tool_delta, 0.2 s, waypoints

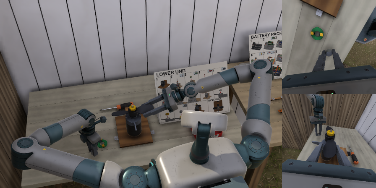R -19 1253 1153, -90 42 -13, -14 0 99, 54. L -289 1394 1005, 0 100 0, 67 0 -74, 27. Camera 2287, -2 70 71, 100 3 0

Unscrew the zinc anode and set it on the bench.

R500500500500500500499 L498499533500500503473
